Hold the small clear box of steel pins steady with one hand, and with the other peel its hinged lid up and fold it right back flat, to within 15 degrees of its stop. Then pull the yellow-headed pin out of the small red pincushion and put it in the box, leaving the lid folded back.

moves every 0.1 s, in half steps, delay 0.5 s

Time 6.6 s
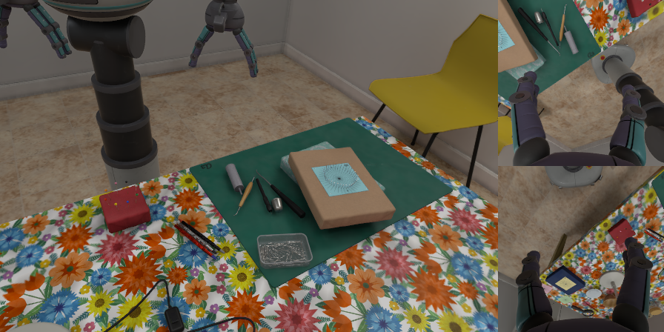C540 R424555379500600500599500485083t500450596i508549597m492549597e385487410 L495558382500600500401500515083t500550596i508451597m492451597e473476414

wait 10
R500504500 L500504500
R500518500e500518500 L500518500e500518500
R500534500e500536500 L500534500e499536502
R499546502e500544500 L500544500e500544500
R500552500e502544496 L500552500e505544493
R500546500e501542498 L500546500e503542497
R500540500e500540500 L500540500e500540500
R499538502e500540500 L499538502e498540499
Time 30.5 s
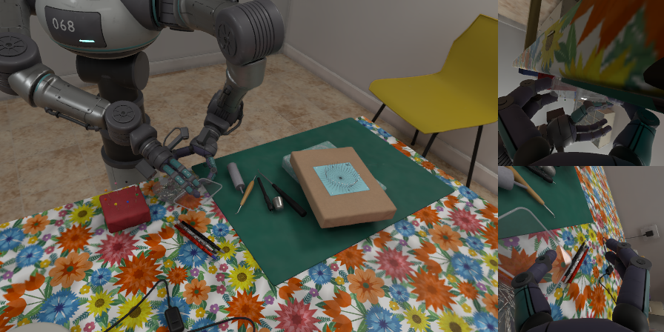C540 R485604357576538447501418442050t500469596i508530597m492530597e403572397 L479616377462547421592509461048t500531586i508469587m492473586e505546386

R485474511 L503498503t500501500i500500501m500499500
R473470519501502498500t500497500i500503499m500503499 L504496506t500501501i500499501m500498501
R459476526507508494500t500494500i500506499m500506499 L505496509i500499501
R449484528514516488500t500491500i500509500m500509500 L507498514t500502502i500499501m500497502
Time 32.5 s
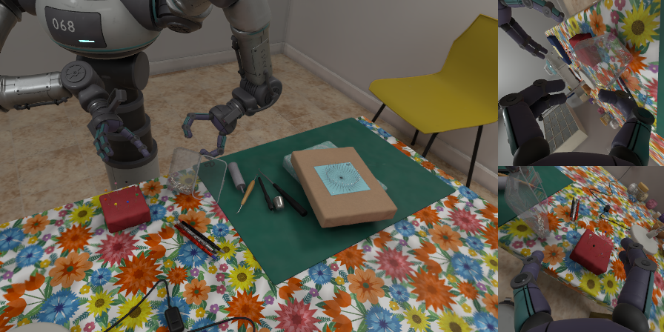C540 R453599373559542431450452428079t500454596i508545597m492545597e372586401 L482595375429542444561577481027t500521584i508482585m492483585e496525388

R502514486516522487500 L470500459577470548500t500499500i500501500
R503516484518520488500 L469502461576468545500t500495498i500502499m500503499
R505516483519520486500 L468504463575468545500t500494497i500504498m500505498
R505516483517522485500e523516512 L468506463573470542500t500498500i500501500m500501500
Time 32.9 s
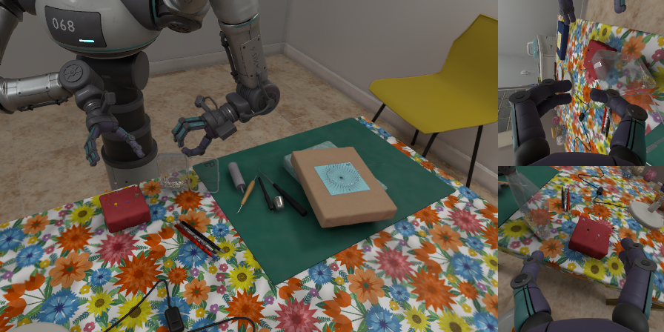C540 R449601373552546428435467432079t500454596i508545597m492545597e372590404 L477592368423540450522590537017t500515584i508487585m492487585e491522387

R505516483516522487500e523514512 L467508464567474537500
R503514484515518489500e520508509 L468510467560476534500t500500502i500498501m500498501
R501508492509512493500 L469510470551478528500
R501504498503504497500 L470512472541482522500
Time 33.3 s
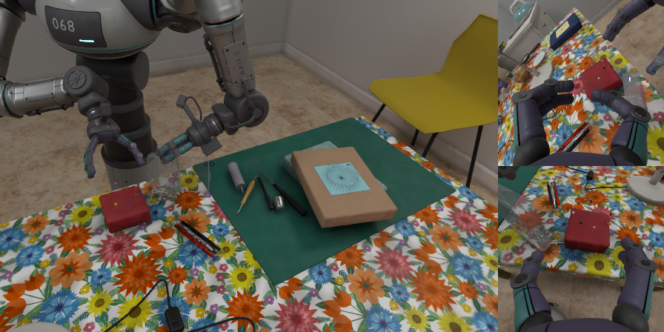C540 R449605369545551427422483440079t500454596i508545597m492545597e376593405 L470591360420538454481556581015t500515584i508489585m492489585e486523385

L471512477523490512500m500499500
L475512481
R500498500500500500500 L485508489
L494502498500500500500
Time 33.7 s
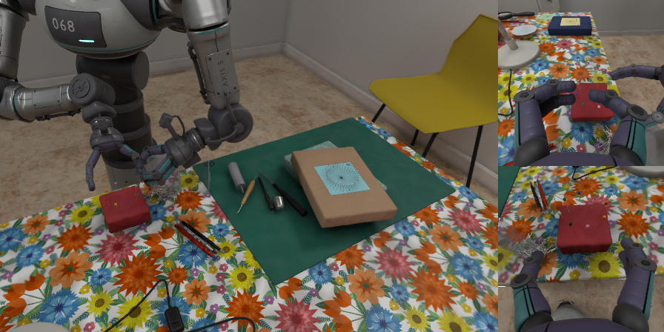C540 R450608365539556427412498452079t500454596i508545597m492545597e380595408 L463593352418537457455502589011t500512584i508490584m492490584e483526383

hold
hold
hold
R487494510 L502486501499516497500
